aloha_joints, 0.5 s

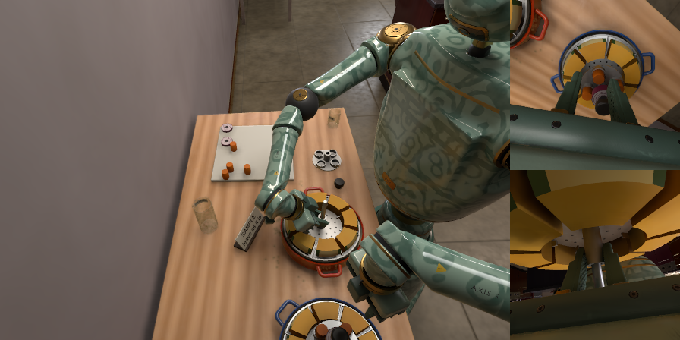R joints 80 -2 -102 54 -98 117 17, 370 25 90, -69 3 -73, -4 -100 0, 23. L joints 119 60 -117 114 128 -96 80, 421 302 226, 0 0 -100, -3 100 0, 36. Torso joints 398. Base. Camera 648 454 867, -15 -65 -75, -95 30 -7
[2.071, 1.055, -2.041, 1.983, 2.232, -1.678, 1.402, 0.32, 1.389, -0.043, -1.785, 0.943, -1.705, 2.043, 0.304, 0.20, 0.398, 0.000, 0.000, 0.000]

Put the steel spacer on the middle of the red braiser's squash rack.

[2.071, 1.056, -2.040, 1.983, 2.232, -1.677, 1.401, 0.32, 1.396, -0.047, -1.787, 0.933, -1.704, 2.052, 0.295, 0.38, 0.398, 0.000, 0.000, 0.000]
